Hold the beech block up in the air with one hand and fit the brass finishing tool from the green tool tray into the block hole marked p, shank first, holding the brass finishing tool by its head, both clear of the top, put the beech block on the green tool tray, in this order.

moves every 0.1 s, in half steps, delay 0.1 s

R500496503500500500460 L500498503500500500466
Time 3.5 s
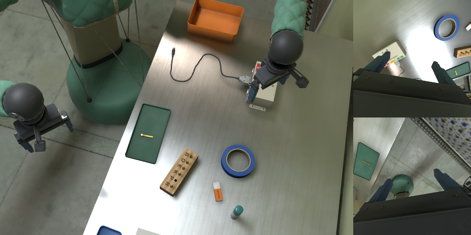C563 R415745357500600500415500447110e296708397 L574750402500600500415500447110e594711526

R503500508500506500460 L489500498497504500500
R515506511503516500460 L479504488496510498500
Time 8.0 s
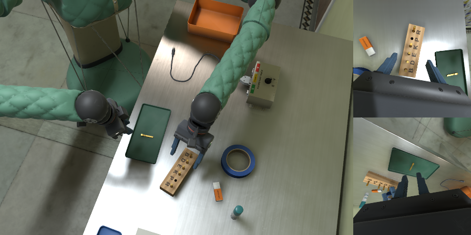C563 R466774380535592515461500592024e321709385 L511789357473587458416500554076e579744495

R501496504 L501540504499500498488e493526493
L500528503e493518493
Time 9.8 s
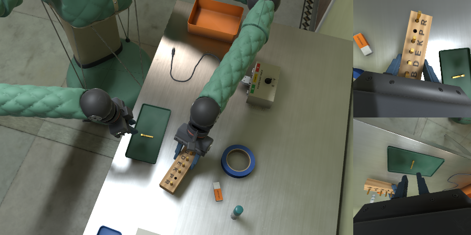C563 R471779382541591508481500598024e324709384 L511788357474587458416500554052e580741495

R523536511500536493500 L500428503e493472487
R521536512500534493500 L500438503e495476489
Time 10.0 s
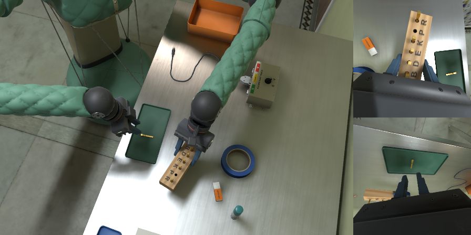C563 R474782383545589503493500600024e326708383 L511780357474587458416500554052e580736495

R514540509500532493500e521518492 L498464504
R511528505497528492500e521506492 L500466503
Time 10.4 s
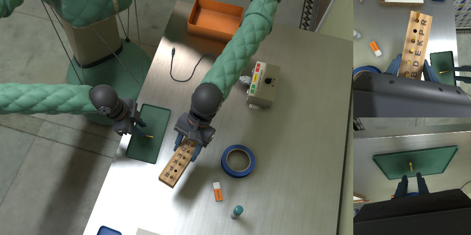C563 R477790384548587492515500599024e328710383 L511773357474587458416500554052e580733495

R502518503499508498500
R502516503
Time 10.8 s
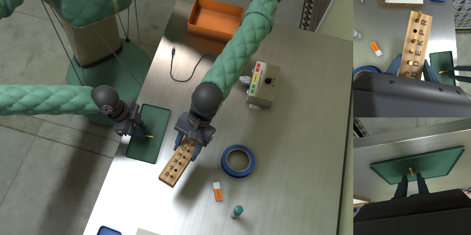C563 R477794385549587490520500598024e329712382 L511773357474587458416500554052e579734494

L501494504
hold
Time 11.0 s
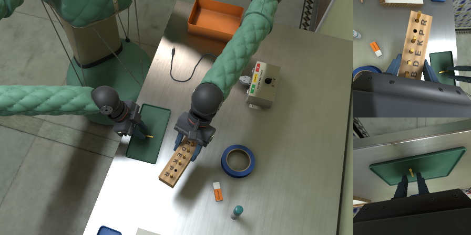C563 R477794385549587490520500598024e328712382 L511773357474587458416500554052e579733495

R501498502500500500495
R500502503
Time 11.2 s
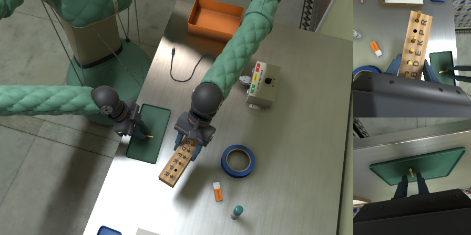C563 R477794385549587490520500598024e329712382 L511773357474587458416500554052e580733495

R500506503
R500508503501498502500
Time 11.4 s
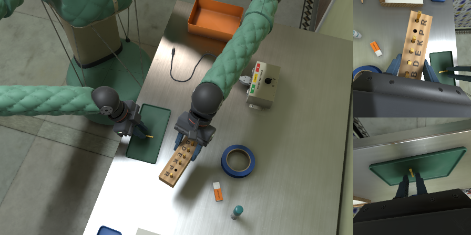C563 R477795385549587490520500598019e328712382 L511773357474587458416500554052e579733495

R500508503
R500508503500500500500
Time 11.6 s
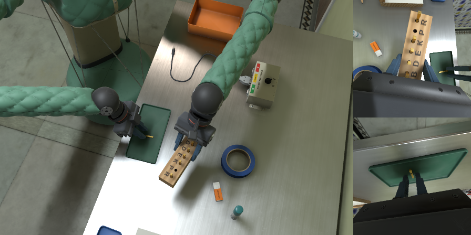C563 R477796384549587491519500598019e329713382 L511773357474587458416500554052e579733495

R500510503
R500508503
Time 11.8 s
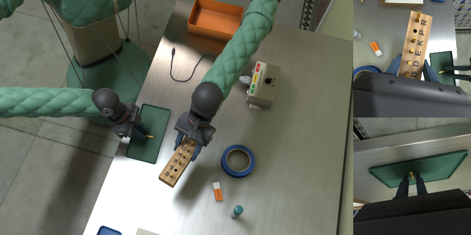C563 R477797384549587491519500598019e329714382 L511773357474587458416500554052e579733495

R500506503
R500504503
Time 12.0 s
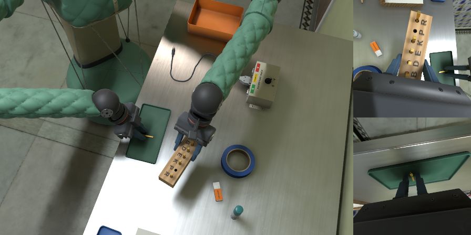C563 R477798384549587491519500598019e329714382 L511773357474587458416500554052e579733495

R501504502
R500496503
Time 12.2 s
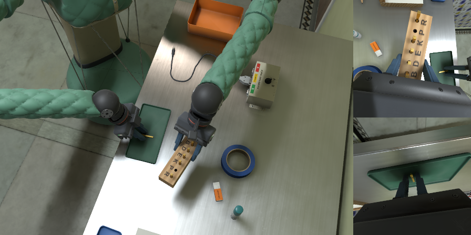C563 R477799384549587491519500598019e329714382 L511773357474587458416500554052e580733495

hold
hold
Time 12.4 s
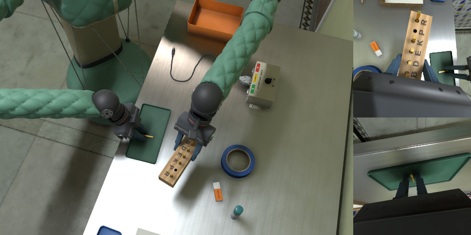C563 R476799384549587491519500598019e329714382 L511773357474587458416500554052e579734495

R502498503
hold
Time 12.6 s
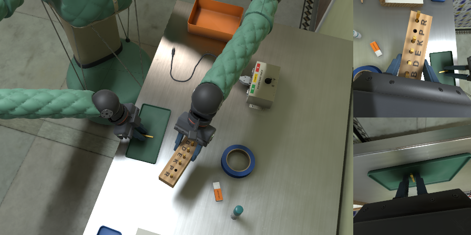C563 R476799384549587491519500598019e329714382 L511773357474587458416500554052e579734495

hold
hold
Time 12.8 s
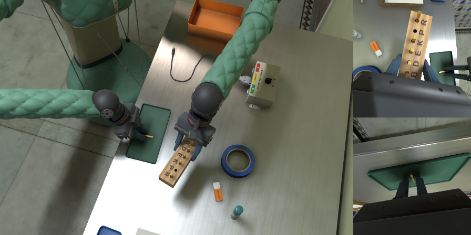C563 R477799384549587491519500598019e329714382 L511773357474587458416500554052e580733495

R500494503500500500481
hold
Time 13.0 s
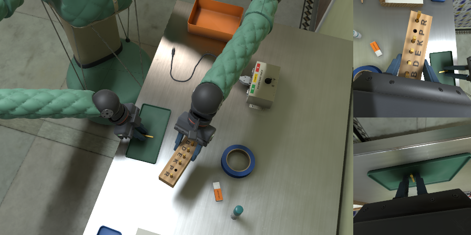C563 R477799384549587491519500598019e329714382 L511773357474587458416500554052e580733495

hold
hold
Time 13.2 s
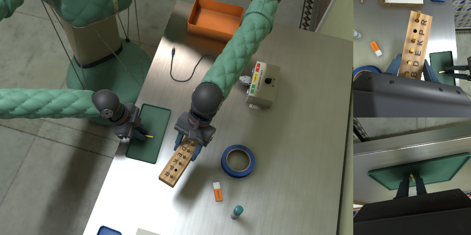C563 R477798384549587491519500598006e329714382 L511773357474587458416500554052e580734495

hold
hold
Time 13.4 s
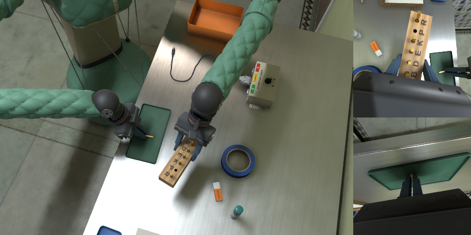C563 R477798384549587491519500598005e329714382 L511773357474587458416500554052e580733495

R501482502
R501466502500496503500
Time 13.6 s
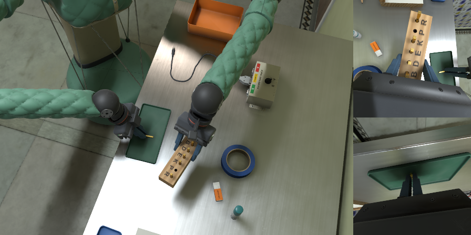C563 R477798384549587491519500598005e329714382 L511773357474587458416500554052e580734495

R501460502500488507500
R502464503501480512500
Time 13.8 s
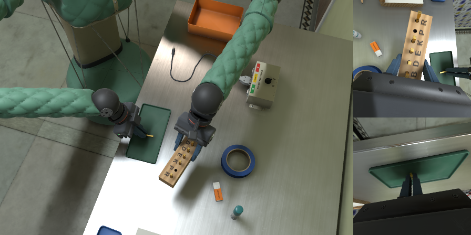C563 R477794384548587492517500599005e329712382 L511773357474587458416500554052e580733495

R503466500502470516500
R503466498501464519500
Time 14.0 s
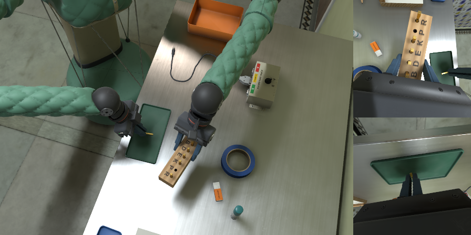C563 R477791384545589496509500600005e330710382 L511773357474587458416500554052e580733495

R503468498500460520500e544480493
R502468496498460521500
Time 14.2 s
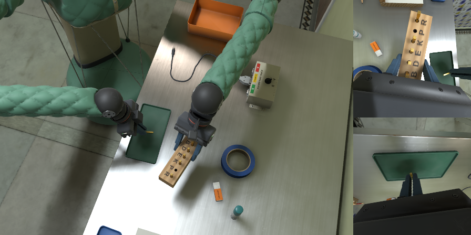C563 R477788384538592502495500600005e333707382 L511773357474587458416500554052e579734495

R504466495496460522500
R504466495494460522500
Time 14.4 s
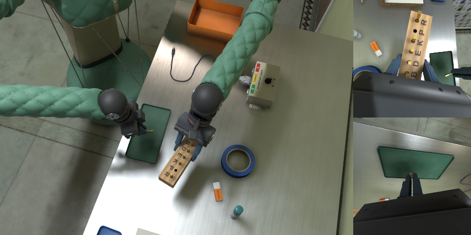C563 R477785383531595506481500598005e338705381 L511773357474587458416500554052e579734495

R504466495492460520500
R503468493491460521500
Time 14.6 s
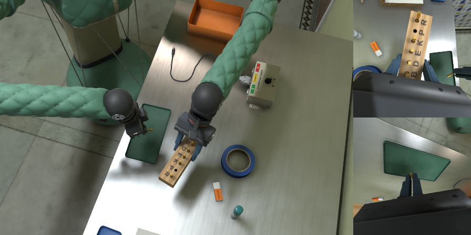C563 R478782382523597508467500594005e342703381 L511773357474587458416500554052e579734495

R504468492490460520500
R506468491488460521500e559476497
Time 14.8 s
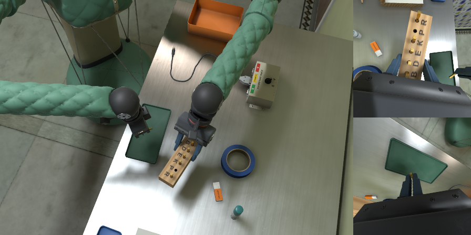C563 R478779381514599508453500588005e346700381 L511773357474587458416500554052e579733495

R505470489487460519500e556474499
R505470489486460518500e552480500
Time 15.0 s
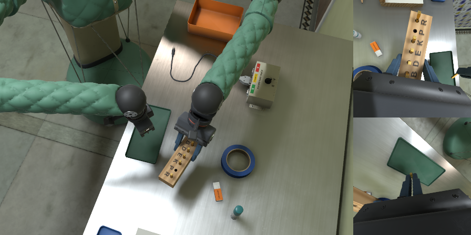C563 R478776380506600505441500581005e351697381 L511773357474587458416500554052e579733495

R505470486484460516500e548482502
R507470485483460514500e548482502
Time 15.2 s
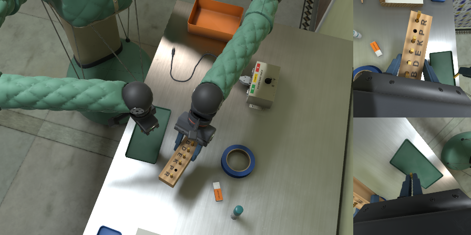C563 R479773378500600500430500572005e355694382 L511773357474587458416500554052e579734495

R507472483482460513500e541482502
R507474483482460513500e538484502
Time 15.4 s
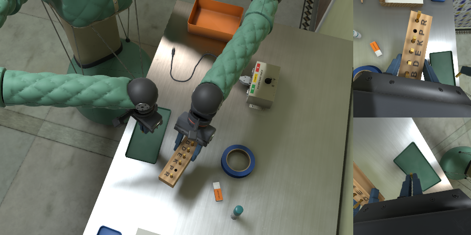C563 R479771376496600494421500561005e358691382 L511773357474587458416500554052e579733495

R507476483481460511500e534486503
R506476481480462510500e530488503
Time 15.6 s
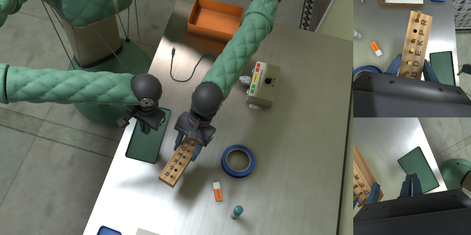C563 R480768374493599487412500548005e360689383 L511773357474587458416500554052e579733495

R508476480479460508500e522490504
R508476480480460507500e517492503
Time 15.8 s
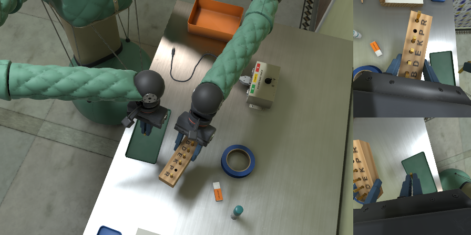C563 R481766372492597479407500536005e361687384 L511773357474587458416500554052e579733495

R508478480479460505500e511494502
R508480477478460504500e506496501
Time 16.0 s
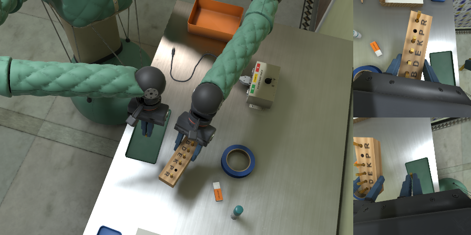C563 R482764370493596471402500522005e361685384 L511773357474587458416500554052e579733495

R508482477477460502500
R508482477478460501500
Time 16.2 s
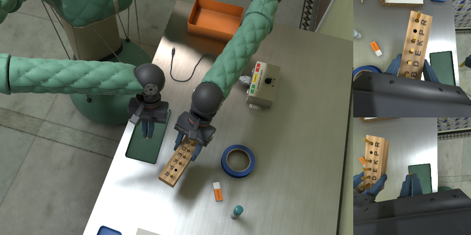C563 R483763367497593463400500507005e360684385 L511773357474587458416500554052e579733495

R509482479479460498500
R509482479478460496500
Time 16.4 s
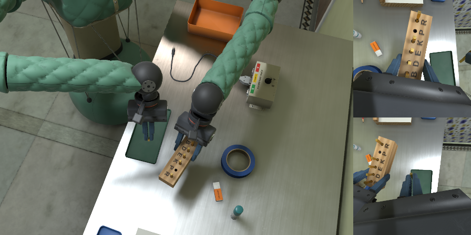C563 R484761364503590456400500493005e357684385 L511773357474587458416500554052e579733495

R510482476479460495500
R511482477479460495500e476512498
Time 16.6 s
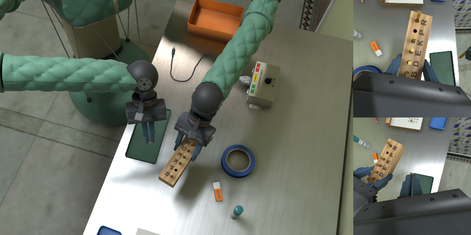C563 R485759362511586450402500479005e354684385 L511773357474587458416500554052e579733495

R511484477480460492500e473516497
R511484477480462490500e468522496
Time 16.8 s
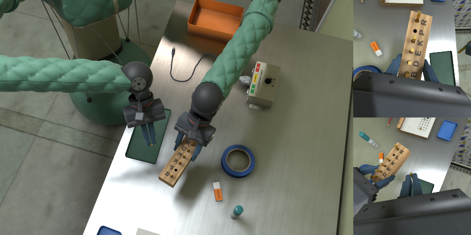C563 R486758359520582446407500464005e350685385 L511773357474587458416500554052e579733494

R511484477482460488500
R514484478482460488500
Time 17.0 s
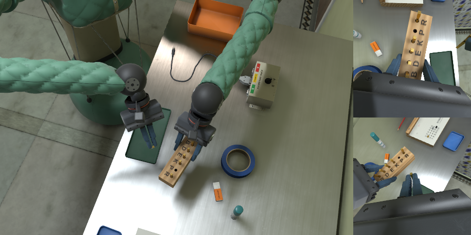C563 R487757356531577445412500452005e345687385 L511773357474587458416500554052e579734494

R516486478482460486500
R516488478482460486500
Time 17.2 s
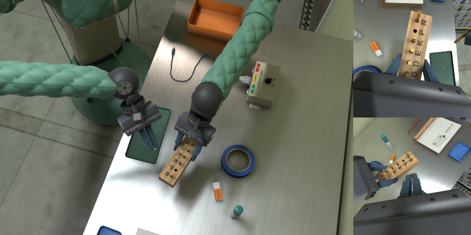C563 R488755354542572445420500440005e340690385 L511773357474587458416500554052e579733494

R518488480484460484500
R520488480486458483500e474536494
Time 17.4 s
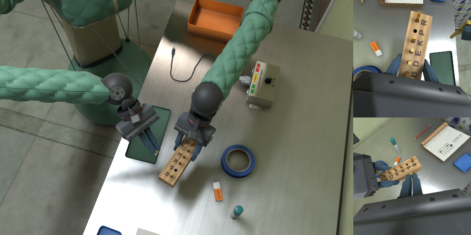C563 R490755351553567448430500429005e336694385 L511773357474587458416500554052e579734495

R522492482487460482500
R521494485488464484500
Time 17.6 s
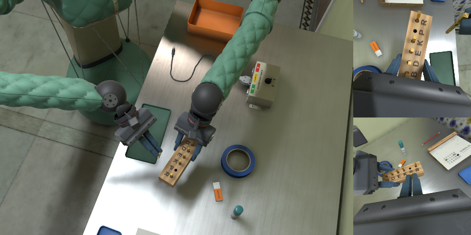C563 R492754349564561453441500419005e332697385 L511773357474587458416500554052e580733495

R523498488492472486500
R528502487495478489500
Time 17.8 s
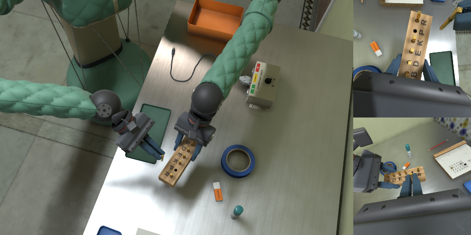C563 R494754347572556459451500413005e331699384 L511773357474587458416500554052e580733495

R535508487497486492500
R539514486
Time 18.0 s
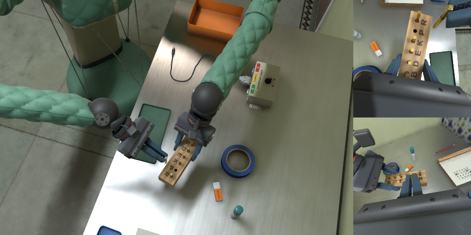C563 R497754345577552464457500410005e332701384 L511773357474587458416500554052e580733495

R535518490
R520514493
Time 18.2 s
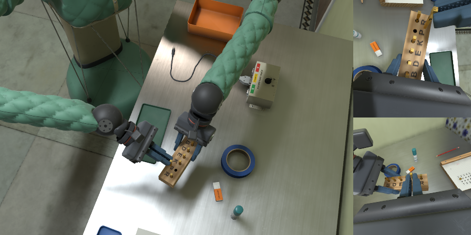C563 R502756344578552465459500409005e336702382 L511773357474587458416500554052e580733495

R507508500
hold
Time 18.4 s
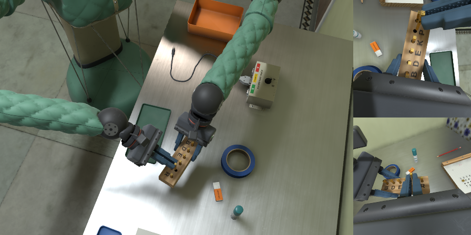C563 R503758343578552465459500409005e337703382 L511773357474587458416500554052e579733495

hold
hold
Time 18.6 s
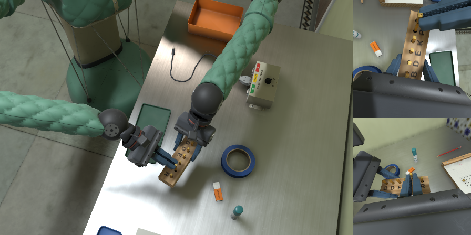C563 R503758343578552465459500409005e337703382 L510773357474587458416500554052e580733495

hold
hold
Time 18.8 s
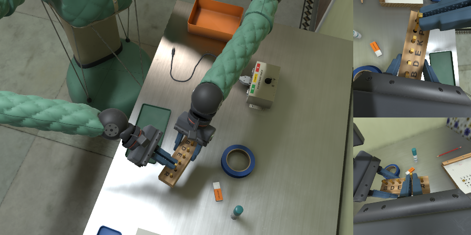C563 R503758343578552465459500409005e337703382 L511773357474587458416500554052e580733495

hold
hold
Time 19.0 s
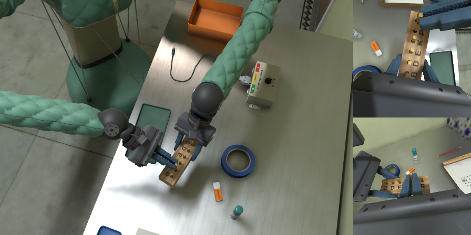C563 R503758343578552465459500409005e337703382 L511773357474587458416500554052e580733495

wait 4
R501498504
R501500504
R500502503
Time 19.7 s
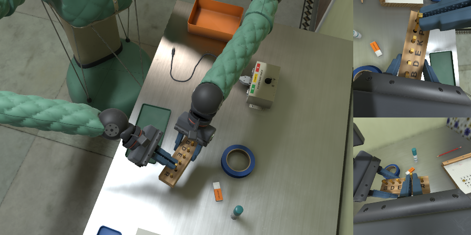C563 R503759343578552465459500409005e337703382 L511773357474587458416500554052e580733495

R500502503
R501502504
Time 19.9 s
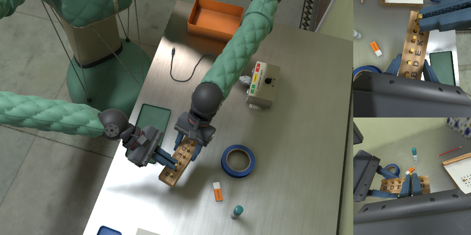C563 R503759343578552465459500409005e337704382 L511773357474587458416500554052e580733495

R501504504
R502506503
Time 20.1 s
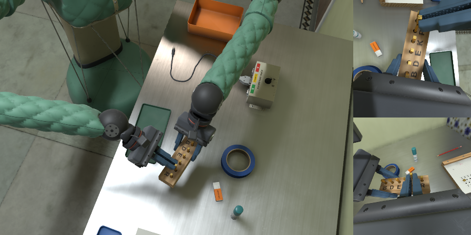C563 R503760343578552465459500409005e337704381 L511773357474587458416500554052e580733495

R501506502
R501508504
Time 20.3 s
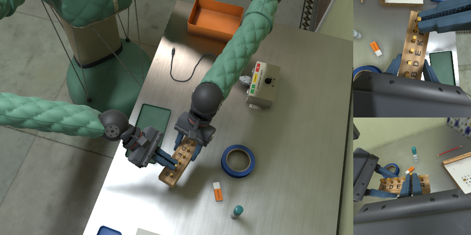C563 R503761343578552465459500409005e338705381 L511773357474587458416500554052e580733495

R501508504
R501510504e518508494
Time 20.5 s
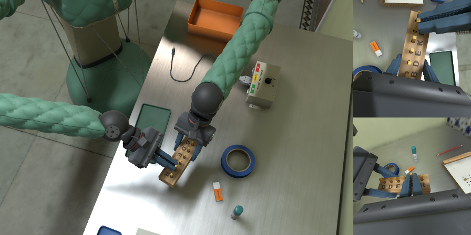C563 R503762343578552465458500409005e337706381 L511773357474587458416500554052e580733495

R500508503e516504496
R500506503
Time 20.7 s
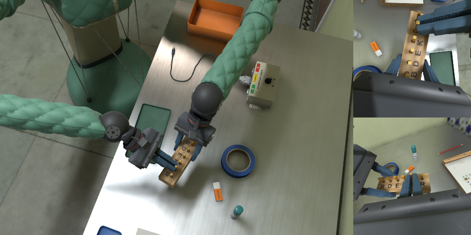C563 R503763343578552465458500409005e338706381 L511773357474587458416500554052e580733495

R500506503
R501504504
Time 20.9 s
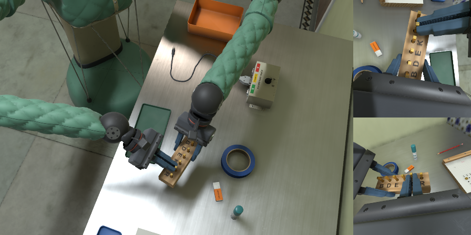C563 R503764343578552465459500409005e338706381 L511773357474587458416500554052e580733495

R501502504
R501500504
